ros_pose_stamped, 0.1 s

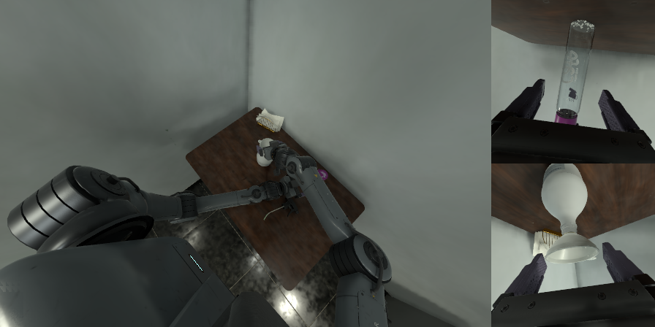R 546 219 974, 34 58 -74, -86 50 0, 94. L 553 -29 907, 83 -46 -30, 49 87 -1, 90. Base. Camera 200 39 1697, 26 25 -93, 70 -72 0
right_pose: {position: {x: 0.5455, y: 0.2194, z: 0.9740}, orientation: {x: -0.464, y: 0.808, z: 0.181, w: 0.315}}
right_gripper: {position: 0.0936}
left_pose: {position: {x: 0.5525, y: -0.0292, z: 0.9070}, orientation: {x: 0.200, y: 0.782, z: -0.151, w: 0.571}}
left_gripper: {position: 0.0903}
base: {forward: 0.0000, left: 0.0000, turn_left: 0.000}

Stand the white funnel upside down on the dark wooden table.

right_pose: {position: {x: 0.5498, y: 0.2250, z: 0.9660}, orientation: {x: -0.463, y: 0.808, z: 0.180, w: 0.316}}
left_pose: {position: {x: 0.5441, y: -0.0249, z: 0.9100}, orientation: {x: 0.200, y: 0.780, z: -0.152, w: 0.573}}
